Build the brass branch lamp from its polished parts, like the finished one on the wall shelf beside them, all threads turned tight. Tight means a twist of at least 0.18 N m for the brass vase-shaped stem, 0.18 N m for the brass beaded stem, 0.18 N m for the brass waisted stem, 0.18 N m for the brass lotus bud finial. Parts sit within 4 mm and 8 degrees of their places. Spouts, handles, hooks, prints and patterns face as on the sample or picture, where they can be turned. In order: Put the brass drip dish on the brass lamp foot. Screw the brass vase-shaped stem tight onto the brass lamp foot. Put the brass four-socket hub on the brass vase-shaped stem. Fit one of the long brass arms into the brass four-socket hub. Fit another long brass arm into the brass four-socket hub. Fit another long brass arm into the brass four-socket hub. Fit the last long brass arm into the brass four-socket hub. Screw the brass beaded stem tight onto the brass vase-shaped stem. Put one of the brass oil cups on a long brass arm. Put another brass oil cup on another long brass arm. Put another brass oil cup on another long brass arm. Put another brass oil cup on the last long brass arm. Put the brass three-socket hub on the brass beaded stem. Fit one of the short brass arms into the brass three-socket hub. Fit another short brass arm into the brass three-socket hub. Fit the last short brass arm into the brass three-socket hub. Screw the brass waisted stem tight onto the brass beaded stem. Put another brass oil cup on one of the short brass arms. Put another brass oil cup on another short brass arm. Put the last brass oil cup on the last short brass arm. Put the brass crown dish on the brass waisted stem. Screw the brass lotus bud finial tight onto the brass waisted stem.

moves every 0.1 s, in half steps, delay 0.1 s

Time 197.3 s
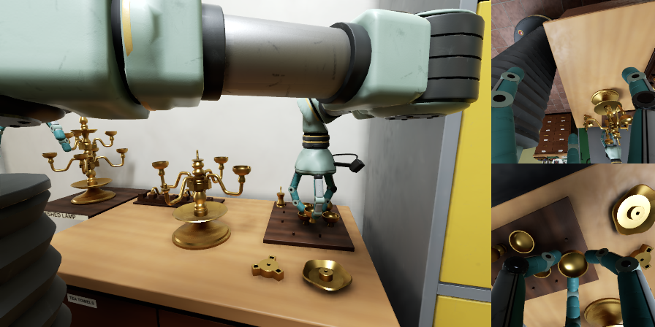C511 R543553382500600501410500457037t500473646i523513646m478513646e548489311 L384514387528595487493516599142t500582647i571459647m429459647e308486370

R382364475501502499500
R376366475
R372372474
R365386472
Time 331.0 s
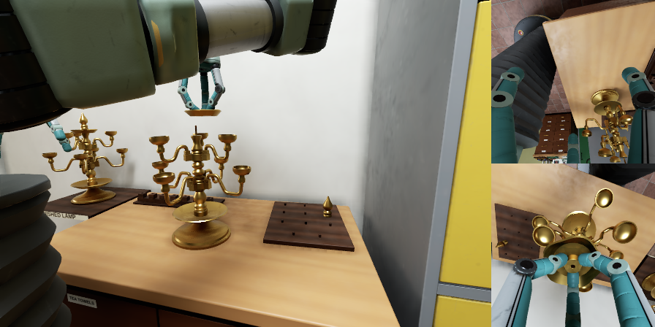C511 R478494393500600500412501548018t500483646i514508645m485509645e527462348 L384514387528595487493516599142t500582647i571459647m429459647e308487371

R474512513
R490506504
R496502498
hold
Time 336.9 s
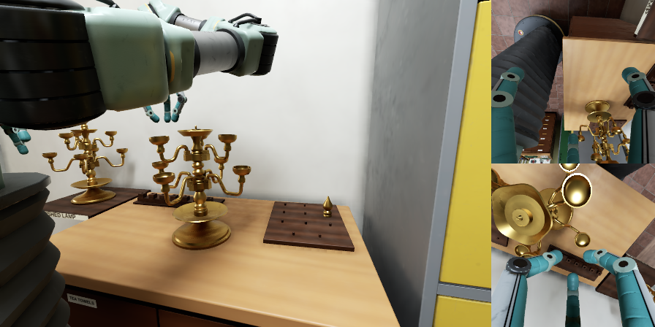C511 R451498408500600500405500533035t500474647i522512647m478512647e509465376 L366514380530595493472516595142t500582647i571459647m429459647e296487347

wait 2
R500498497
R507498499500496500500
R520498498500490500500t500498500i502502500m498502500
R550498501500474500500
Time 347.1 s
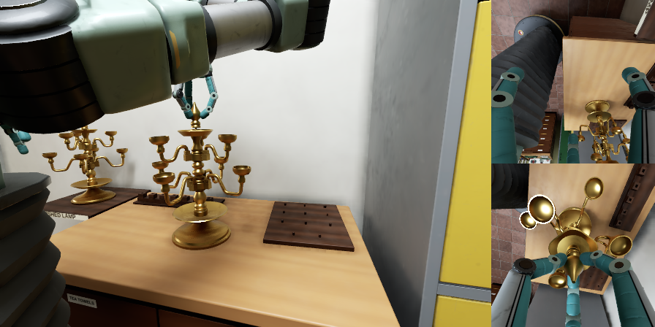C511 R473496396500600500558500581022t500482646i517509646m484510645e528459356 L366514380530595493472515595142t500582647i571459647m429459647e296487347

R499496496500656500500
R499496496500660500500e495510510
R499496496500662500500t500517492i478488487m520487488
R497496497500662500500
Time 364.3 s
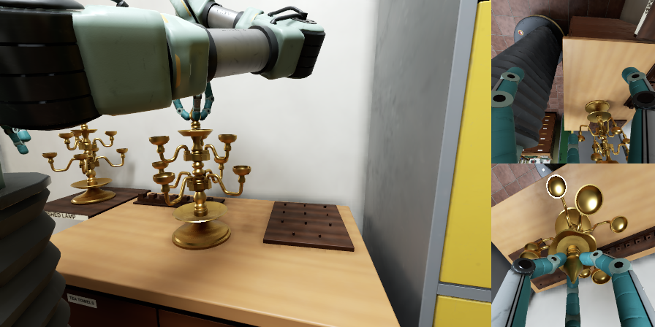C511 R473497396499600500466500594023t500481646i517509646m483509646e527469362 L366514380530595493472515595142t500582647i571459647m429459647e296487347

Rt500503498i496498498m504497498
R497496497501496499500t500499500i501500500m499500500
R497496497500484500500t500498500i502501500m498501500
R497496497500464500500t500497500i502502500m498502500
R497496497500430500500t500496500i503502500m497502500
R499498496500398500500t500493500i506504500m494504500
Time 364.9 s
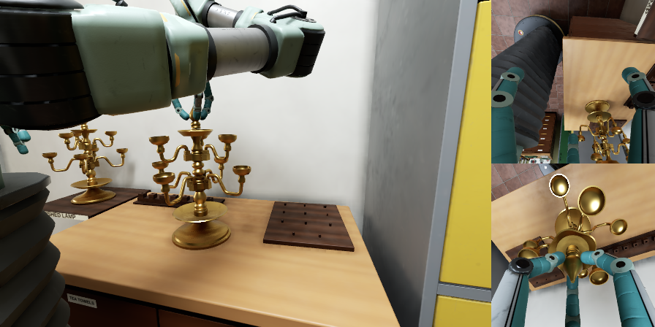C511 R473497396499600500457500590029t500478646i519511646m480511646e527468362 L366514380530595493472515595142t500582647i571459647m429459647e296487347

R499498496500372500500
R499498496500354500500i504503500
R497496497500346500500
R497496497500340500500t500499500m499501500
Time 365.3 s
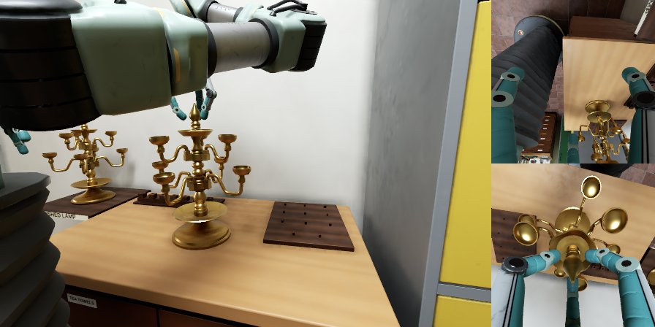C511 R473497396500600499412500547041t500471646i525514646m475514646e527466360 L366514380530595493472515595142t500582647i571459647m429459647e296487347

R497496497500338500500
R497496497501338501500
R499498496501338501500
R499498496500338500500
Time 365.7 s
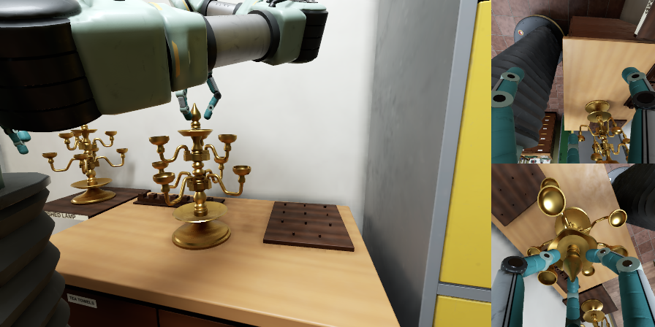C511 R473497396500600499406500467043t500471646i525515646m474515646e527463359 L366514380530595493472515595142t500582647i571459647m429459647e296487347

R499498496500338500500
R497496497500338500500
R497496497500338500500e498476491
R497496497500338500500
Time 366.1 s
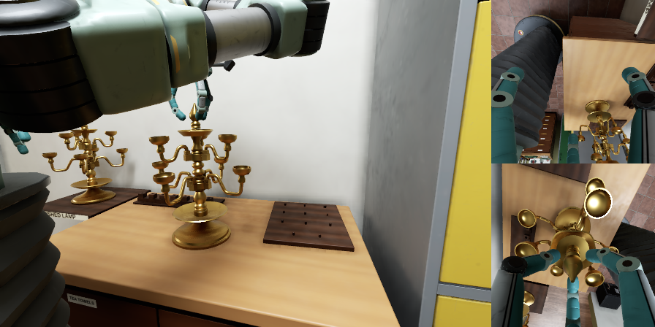C511 R473497396500600500461500408043t500471646i525515646m474515646e527461358 L366514380530595493472515595142t500582647i571459647m429459647e296487347

R499496496500338500500
R499498496500338500500
R500498497501338501500
R500498497501338501500
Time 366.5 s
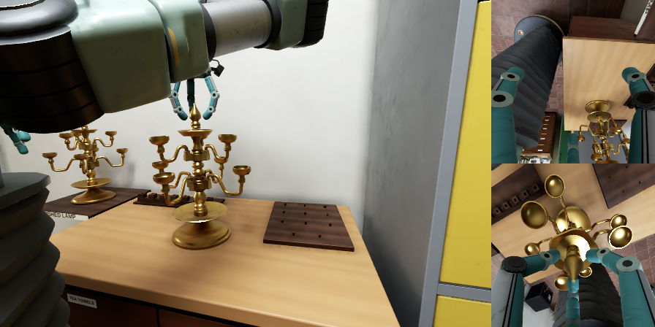C511 R473497396501600500541500409043t500471646i525515646m474515646e527458356 L366514380530595493472515595142t500582647i571459647m429459647e296487347

R500496497500338500500
R499496496500338500500
R497496497500338500500
R497496497500338500500t500502500i498499500m502499500
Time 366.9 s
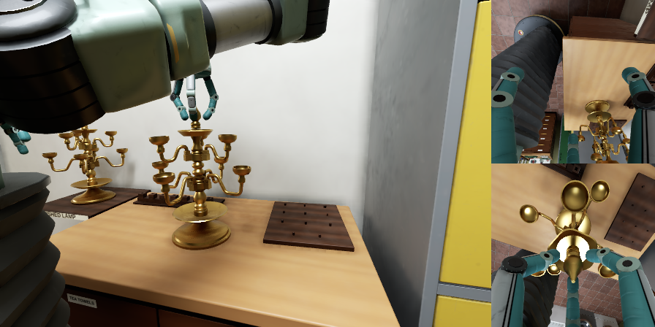C511 R473497396500600500595500469043t500471646i525515646m474515646e528456355 L366514380530595493472515595142t500582647i571459647m429459647e296487347

R497498497500338500500t500504499i494497498m506497498
R497496497500338500500t500502500i499499500m502499500
R499496496500344500500t500505499i493496498m507496498
R497496497500352500500t500501501i500500501m501500501
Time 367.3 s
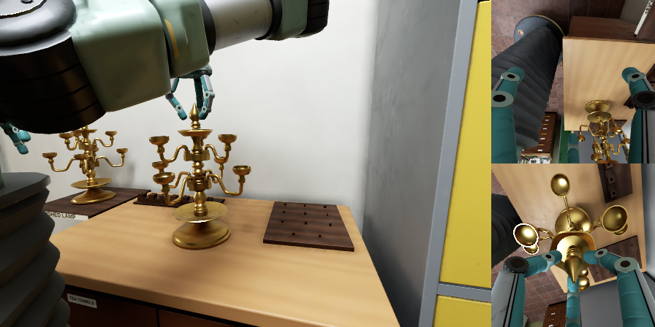C511 R473497396500600500587500549036t500473646i522513646m477513646e528454354 L366514380530595493472515595142t500582647i571459647m429459647e296487347

R499498496500378500500t500508501i498499501m502499501e494486497
R497498497500408500500t500503501i498499501m502499501
R499498499500444500500t500504500
R499496496500474500500t500503500i496498500m504498500
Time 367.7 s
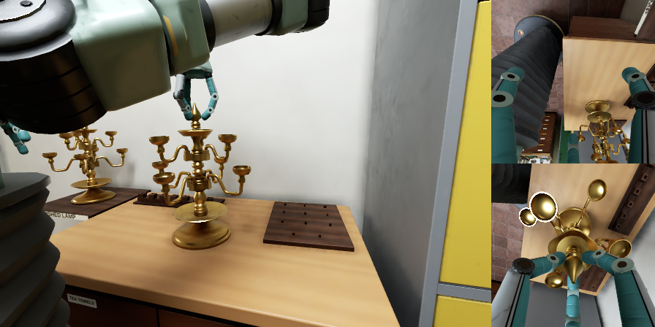C511 R473497396500600500542500591028t500479647i519511646m480511646e527453353 L366514380530595493472515595142t500582647i571459647m429459647e296487347

R500496497500504500500t500502500i499499500m502499500
R499496496500532500500t500508496i491495495m510494495
R499498499500568500500t500513493i484491491m517490490
R497498497500602500500m516491491
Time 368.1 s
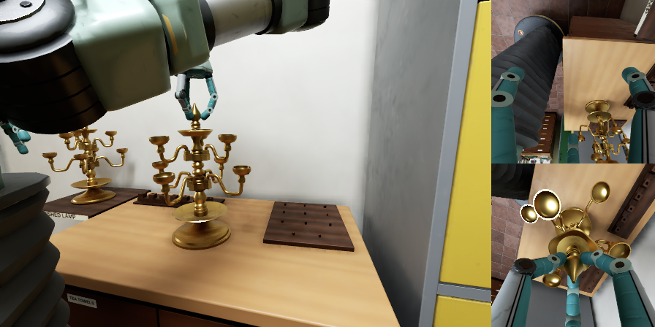C511 R473497396500600500542500591023t500481646i517510646m482510646e527452353 L366514380530595493472515595142t500582647i571459647m429459647e296487347

R497496497500630500500t500511495m514491492
R497496497500648500500t500512495i484492492m515490492
R499496496500656500500t500513494m516490491
R499496496500660500500
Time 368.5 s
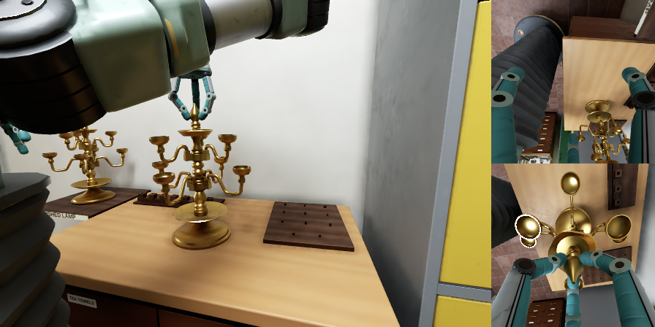C511 R473497396500600500588500547022t500482646i517509645m483510646e527454353 L366514380530595493472515595142t500582647i571459647m429459647e296487347

R499496496501662499500t500514493i482491490m518489490
R499496496500662497500t500513494i483492491m516489491e495506510
R499496496499662499500
R499496496500662500500t500515492i480491489m518488489
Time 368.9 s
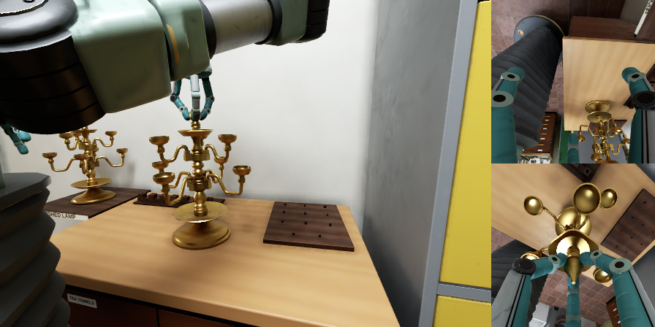C511 R473497396500600500595500468022t500482646i517509645m483510646e528456355 L366514380530595493472516595142t500582647i571459647m429459647e296487347

R499496496500662500500t500517491i478490487m520487487
R497496494500662500500i477489487m521486487
R497494494500662500500t500516492i480490488m519488488
R497494494499662499500t500518491i477489486m522486486
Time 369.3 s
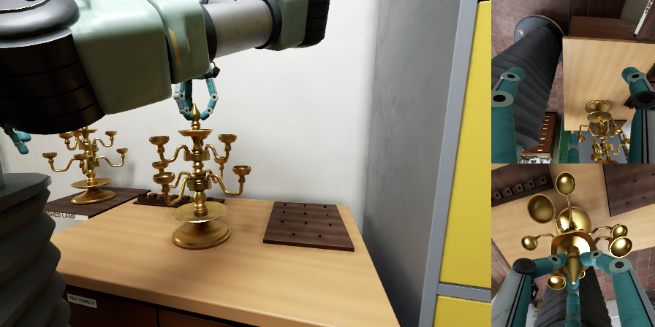C511 R473497396500600500540500408022t500482646i517509645m483510646e528458355 L366514380530595493472516595142t500582647i571459647m429459647e296487347

R497494494499662499500
R496496496499664499500
R496496496500664500500
R496496496500662500500
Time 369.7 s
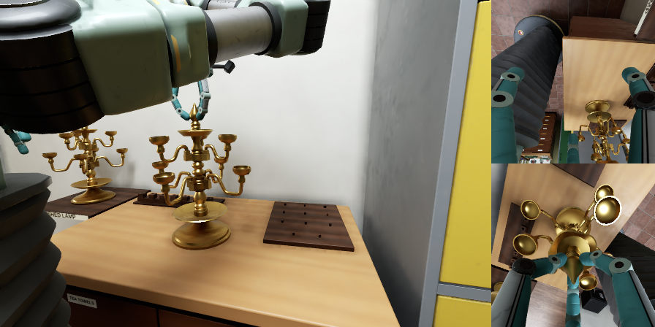C511 R474497396500600499459500409022t500482646i517509645m483510645e528460357 L366514380530595493472515595142t500582647i571459647m429459647e296487347

R496494496500662500500e495508510
R496494496499662499500t500517491i478490487m521487487
R496494496499662499500
R496496496499662499500
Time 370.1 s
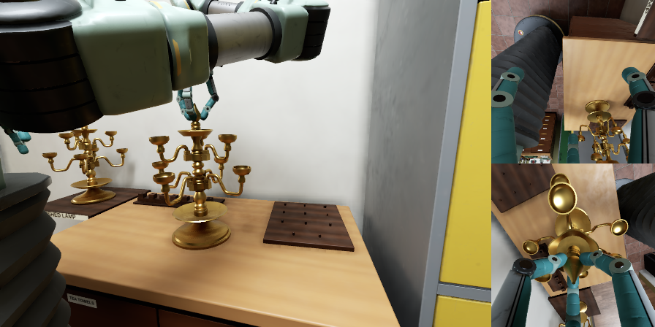C511 R474497396500600499405500469022t500482646i517509645m483510646e528462358 L366514380530595493472515595142t500582647i571459647m429459647e296487347

R496496496501662499500
R496494496501662499500
R497494497501656499500
R496496498500648500500
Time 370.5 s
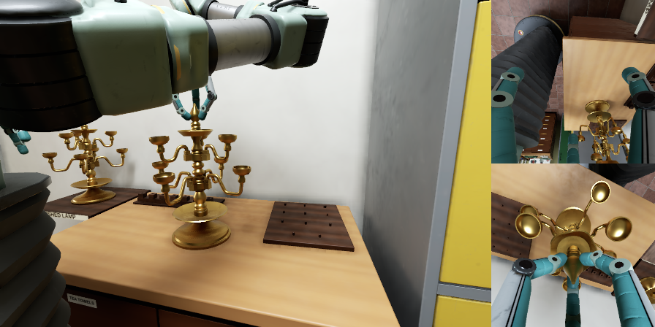C511 R474497396500600500413500549022t500482646i516509645m483510646e527465359 L366514380530595493472515595142t500582647i571459647m429459647e296487347

R496496498500622500500
R497494497500592500500
R497494497500556500500
hold
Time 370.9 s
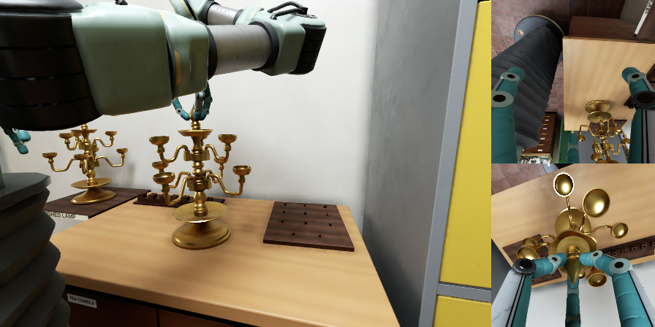C511 R473497396500600500458500591022t500482646i516509645m483510646e527467361 L366514380530595493472515595142t500582647i571459647m429459647e296487347

Rt500515493i481492490m519488489
Rt500517491i479491488m520487487
Ri478490487m522487486
hold
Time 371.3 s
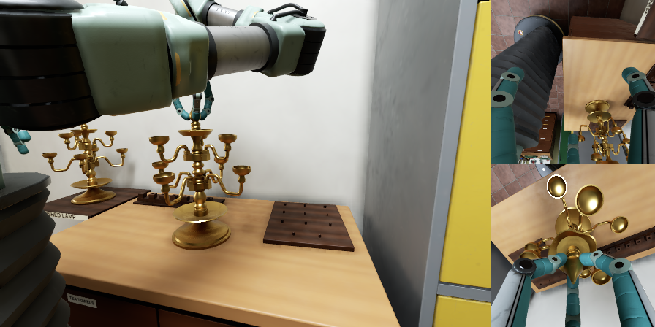C511 R473497396500600500466500594022t500482646i516509645m483509646e527468361 L366514380530595493472515595142t500582647i571459647m429459647e296487347

Rt500513494i483492491m517490491
Rt500505498i494497497m506496497
R497496497500498500500t500499500i501500500m499500500
R497496497500484500500t500498500i502501500m498501500
R497496497500464500500t500497500i502502500m498502500
R497496497500430500500t500497500i503502500m497502500
R497498497500400500500t500492500i506504500m494504500
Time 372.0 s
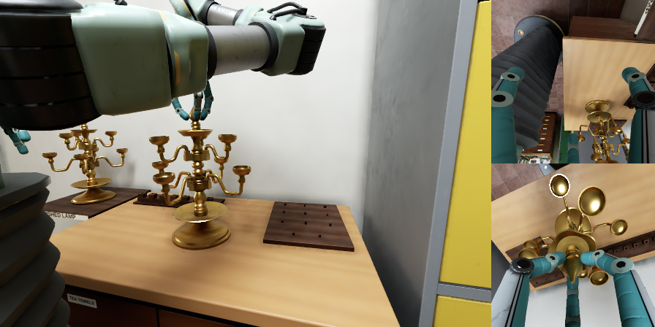C511 R473497396500600500457500590028t500478646i519511646m480511646e527468361 L366514380530595493472515595142t500582647i571459647m429459647e296487347

R500498497500372500500i506503501m495503500
R499498496500354500500
R500496497501344501500
R499496496501340501500i501501500
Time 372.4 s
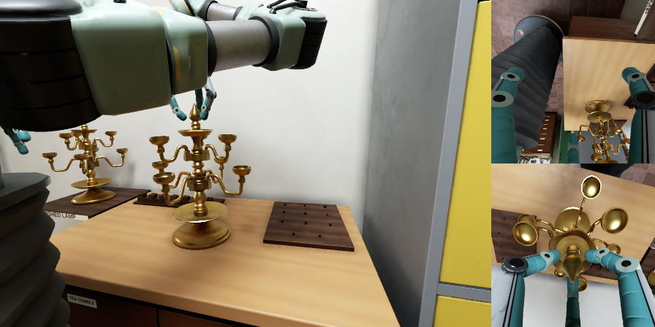C511 R473497396500600499412500547041t500471646i524514646m475514646e527465360 L366514380530595493472516595142t500582647i571459647m429459647e296487347

R497496497500338500500i501501500
R497496497500338500500
R497498497500338500500
R497496497500338500500
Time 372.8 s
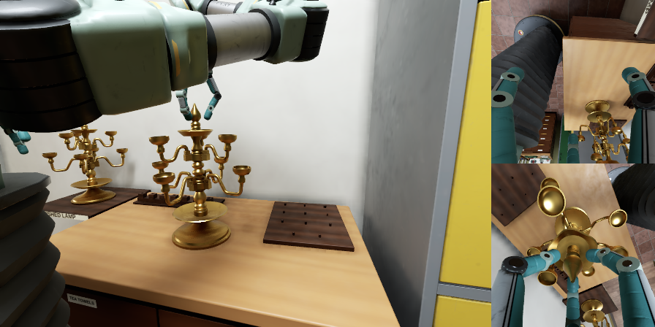C511 R473497396500600499406500467042t500471646i525515646m475514646e527463358 L366514380530595493472515595142t500582647i571459647m429459647e296487347

R497498497501338501500
R499496496500338500500
R499496496500338500500
R499496496500338500500
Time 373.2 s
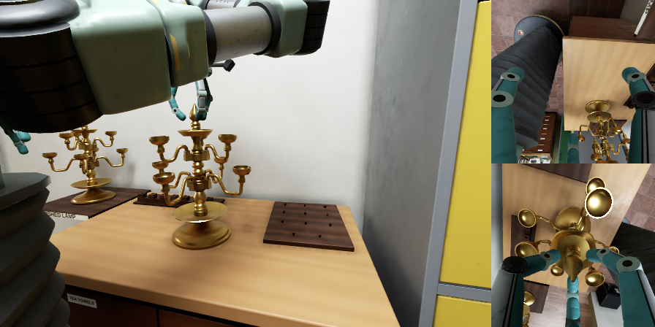C511 R473497396500600499461500408043t500471646i526515646m475514646e527460357 L366514380530595493472515595142t500582647i571459647m429459647e296487347

R497496497501338501500
R497498497501338501500
R500498497500338500500
R500498497500338500500
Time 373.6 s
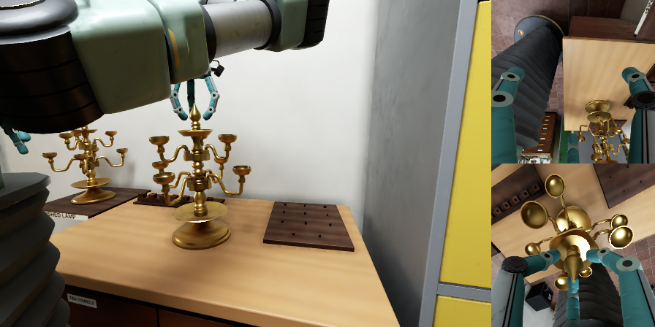C511 R473497396500600500541500409043t500471646i526515646m475514646e528458356 L366514380530595493472515595142t500582647i571459647m429459647e296487347

R499496496500338500500e496480493
R497496497500338500500
R497496497501338501500
R497496497501338501500t500502500i498499500m502499500
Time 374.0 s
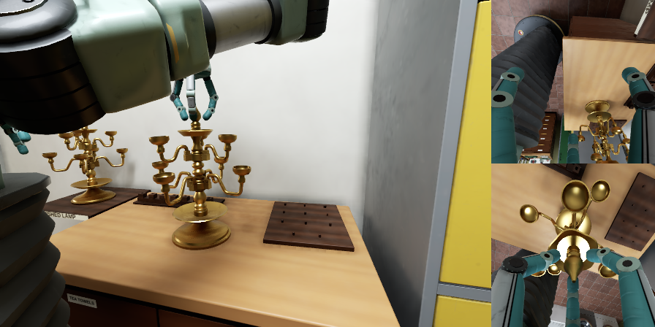C511 R473497396500600500595500469043t500471646i526515646m475514646e527456355 L366514380530595493472515595142t500582647i571459647m429459647e296487347

R499498496500338500500t500504499i494496498m506497498
R500498497500338500500t500502500i498499500m502499500
R500498497500344500500t500505499i493496498m506497498
R499496496500354500500t500501501i499500501m500500501
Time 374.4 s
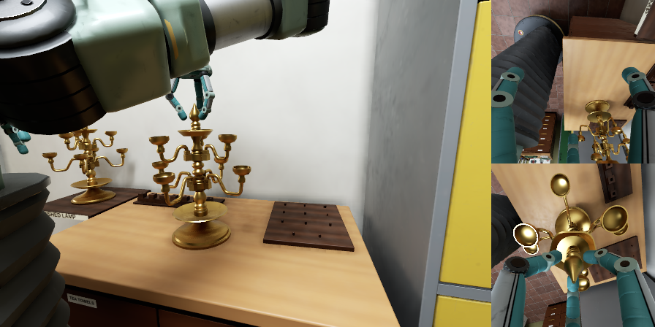C511 R473497396500600500587500550035t500474646i522513646m478513645e527454353 L366514380530595493472515595142t500582647i571459647m429459647e296487347

R497496497500378500500t500503501i498499501m502499501
R497496497500408500500t500503501i498499502m501499502
R497496497500444500500t500505500i497498501m503499501
R497496497500474500500t500505500i496497500m504498500
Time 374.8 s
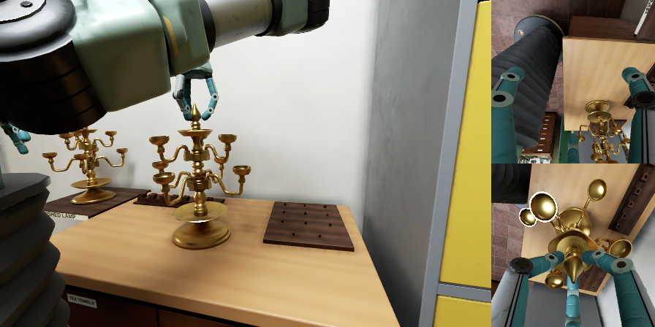C511 R473497396500600500542500591029t500478647i519511647m480511647e527453353 L366514380530595493472515595142t500582647i571459647m429459647e296487347

R499496496500504500500t500505500i495497500m505497500
R499498496500528500500t500502500i497498499m503499499
R499498496500562500500t500510495i486492492m514492493
R497498497500594500500t500518490i476486484m523486485e497502506
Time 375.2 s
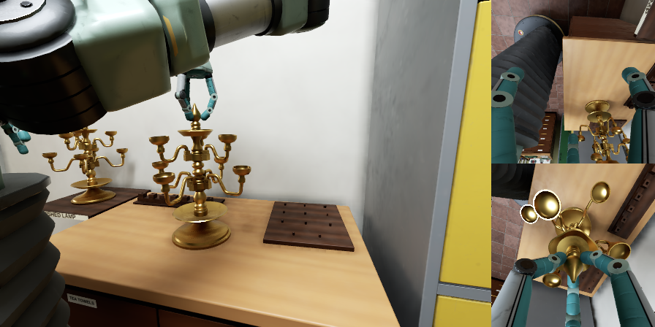C511 R473497396500600500542500591025t500481647i518510648m482511647e527453353 L366514380530595493472515595142t500582647i571459647m429459647e296487347

R497498497500620500500t500523487i470484479m528483480
R497496497500636500500t500516492i477488486m521486487
R499496496501644499500t500515492i479489487m519487488
R499496496500648500500
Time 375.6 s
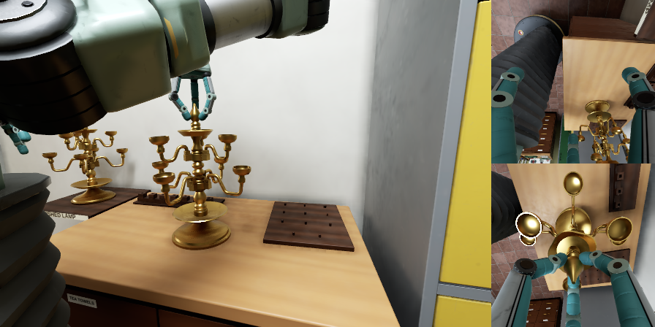C511 R473497396500600500585500552022t500482646i517509647m483511646e527454353 L366514380530595493472516595142t500582647i571459647m429459647e296487347

R499496496500650500500
R499496496500650500500
R499496496499650499500t500516492i477489486m520486488
R499496496499650499500t500515493i478490488m519487489
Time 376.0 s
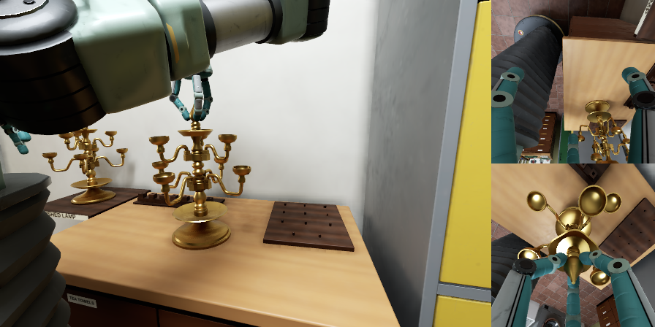C511 R473497396500600500598500479022t500482646i517509646m483510646e528456354 L366514380530595493472516595142t500582647i571459647m429459647e296487347

R499496496499650499500
R497496494500650500500t500517491i475489485m521486486e495506510
R497496494501650499500t500520489i473487483m524484484
R497496494501650499500t500522488i470486480m526483482
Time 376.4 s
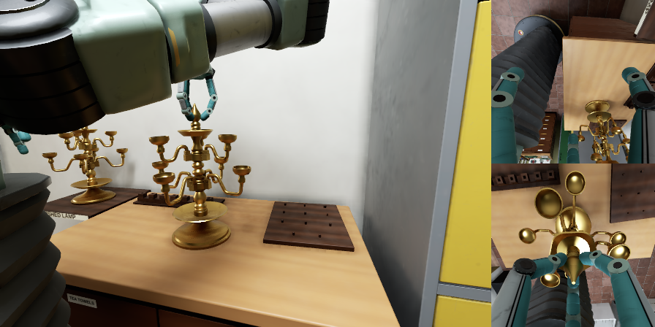C511 R473497396500600500556500417022t500482646i517509646m483510646e528457355 L366514380530595493472516595142t500582647i571459647m429459647e296487347

R497496494500650500500
R497496494500650500500
R496496496500650500500
R496496496499650499500
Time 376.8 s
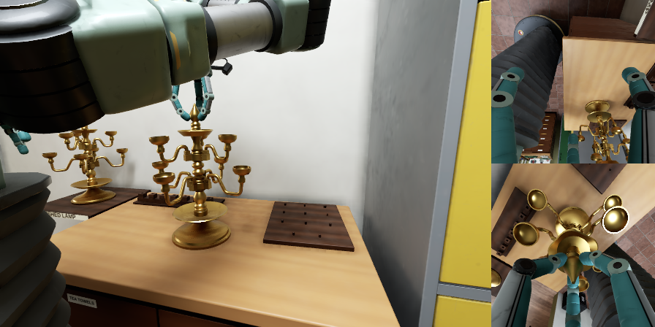C511 R474497396500600500482500402021t500482646i516509646m483510646e528459356 L366514380530595493472515595142t500582647i571459647m429459647e296487347

R496496496500650500500
R496494496500650500500
R496496496500646500500
R497496494500638500500i468490480m523481483
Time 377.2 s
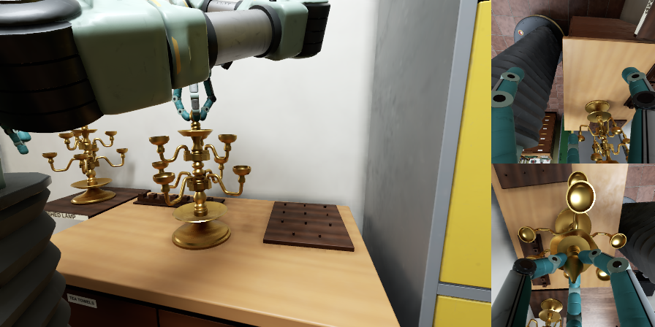C511 R473497396500600500419500441021t500482646i518506646m485511646e528461358 L366514380530595493472516595142t500582647i571459647m429459647e296487347

R497496494500614500500
R496496496500586500500
R496494496500552500500i468490480m523480482
R496494496500528500500
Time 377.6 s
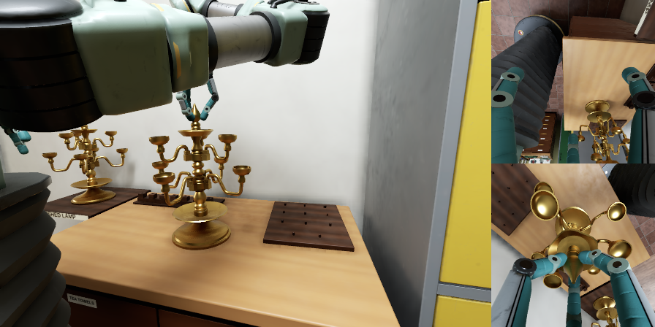C511 R474498396500600500400500495021t500482646i517507646m485511646e528464359 L366514380530595493472515595142t500582647i571459647m429459647e296487347

hold
hold
hold
Ri467491480m522479482
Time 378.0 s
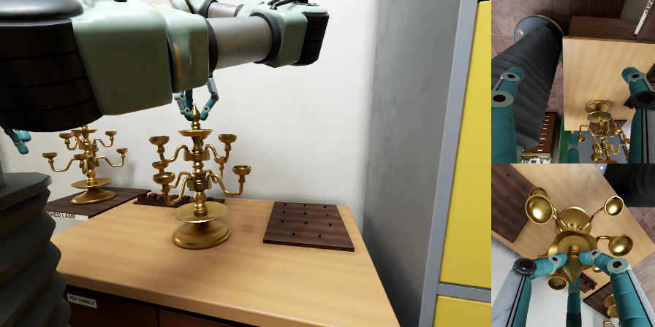C511 R474497396500600500400500504021t500482646i517507646m485511646e527464359 L366514380530595493472515595142t500582647i571459647m429459647e296487347

R496496496500502500500
R496496496500512500500
R496496496500524500500
R496494496500536500500
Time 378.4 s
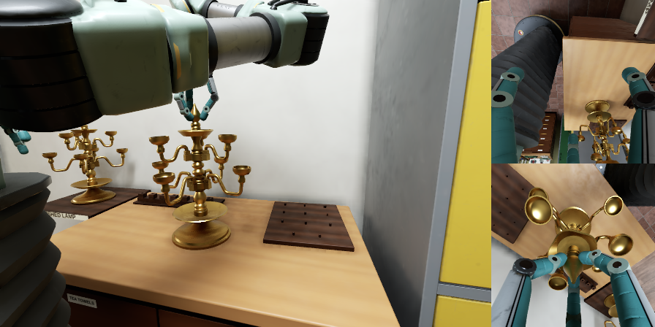C511 R474498396500600500400500506021t500482646i517507646m484510646e527464359 L366514380530595493472515595142t500582647i571459647m429459647e296487347

R496494496500540500500t501522488i467492480m522478482
R496494496500530500500
R496496496500518500500
hold
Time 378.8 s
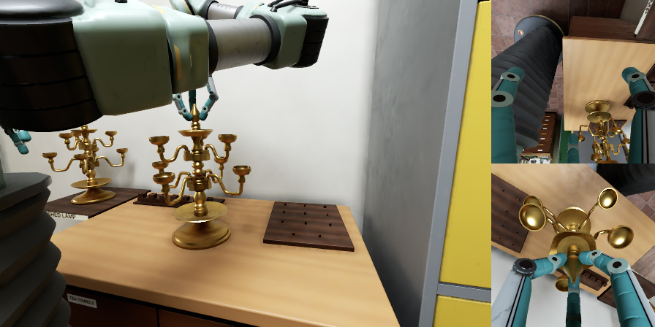C511 R474497396500600500403500524021t500482646i517507646m484510646e527465359 L366514380530595493472516595142t500582647i571459647m429459647e296487347

R497496497500504500500
hold
hold
R496494496500510500500t501522488i467493480m522477482
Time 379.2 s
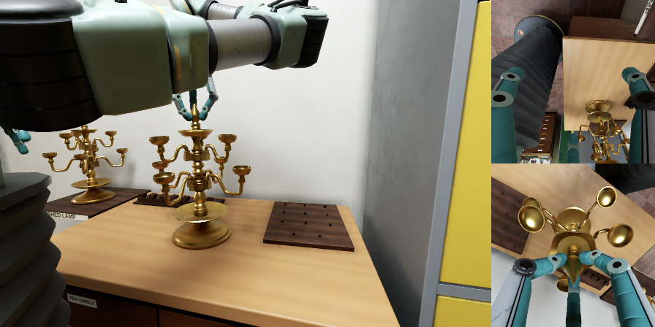C511 R474498396500600500403500526021t500482646i517507646m484510646e527465359 L366514380530595493472515595142t500582647i571459647m429459647e296487347

R496494496500518500500
R496494496500526500500
R496496496500528500500
R496496496500522500500t501522488i466494480m521476482
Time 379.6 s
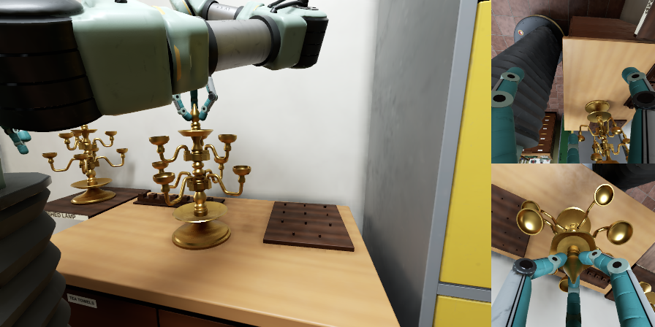C511 R474498396500600499406500534021t500482646i517508646m484510646e527465360 L366514380530595493472516595142t500582647i571459647m429459647e296487347

hold
hold
hold
Rt501522488
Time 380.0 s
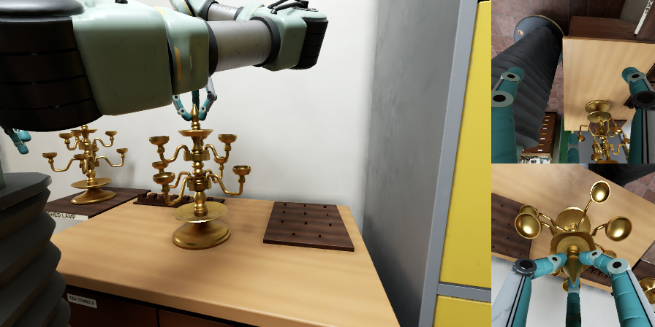C511 R473498396500600499408500540021t500482646i517508646m484510646e527465360 L366514380530595493472515595142t500582647i571459647m429459647e296487347

Rt501522487
R497494497500502500500
R497494497500510500500
R497494497500518500500
R497494497501526499500t501522488i466495480m521475482
R497494497501528499500
